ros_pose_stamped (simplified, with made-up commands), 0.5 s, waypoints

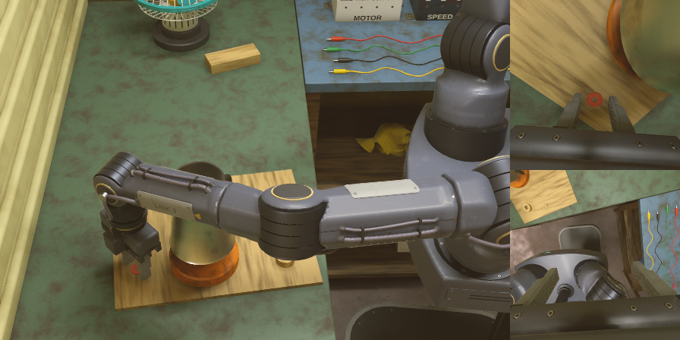R 256 -181 455, 0 0 -100, 0 -100 0, 110. L 663 184 23, -1 -1 -100, -76 65 0, 39. Base. Camera 365 1012 1108, 7 -71 -70, -99 -10 0
right_pose: {position: {x: 0.2556, y: -0.1808, z: 0.4545}, orientation: {x: 1.000, y: 0.000, z: -0.001, w: 0.000}}
right_gripper: {position: 0.1100}
left_pose: {position: {x: 0.6630, y: 0.1836, z: 0.0233}, orientation: {x: 0.421, y: -0.907, z: 0.001, w: 0.004}}
left_gripper: {position: 0.0390}
base: {forward: 0.0000, left: 0.0000, turn_left: 0.000}

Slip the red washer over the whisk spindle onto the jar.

right_pose: {position: {x: 0.2556, y: -0.1807, z: 0.4545}, orientation: {x: 1.000, y: 0.000, z: -0.001, w: 0.000}}
left_pose: {position: {x: 0.6628, y: 0.1833, z: 0.0193}, orientation: {x: 0.421, y: -0.907, z: 0.002, w: 0.003}}
left_gripper: {position: 0.0198}
base: {forward: -0.0002, left: -0.0001, turn_left: 0.000}
